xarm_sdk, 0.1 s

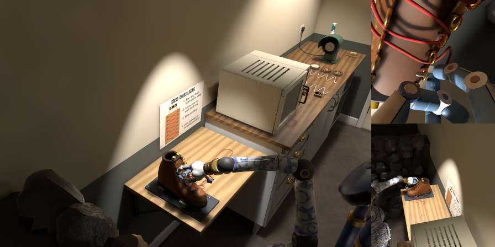R 673 75 976, 84 11 -53, -2 98 18, 16, tips 0 29 101, 8 4 146, -9 5 146. Base. Camera 121 1125 2038, 38 -75 -54, -87 -48 5
arm.set_servo_cartesian([673.4, 74.8, 975.6, 161.6, 56.1, 165.9])
arm.set_gripper_position(95)
arm.move_thumb(0.0, 28.5, 100.9)
arm.move_index(7.8, 4.2, 146.4)
arm.move_middle(-9.1, 5.4, 146.2)
base.move(0.0, 0.0, 0.0)

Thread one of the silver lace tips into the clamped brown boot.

arm.set_servo_cartesian([673.0, 72.9, 975.7, 161.6, 56.1, 165.9])
arm.set_gripper_position(6)
arm.move_thumb(0.0, 28.4, 101.0)
arm.move_index(3.7, 3.4, 144.1)
arm.move_middle(-5.2, 5.5, 144.2)
base.move(-0.1, 0.0, 0.0)
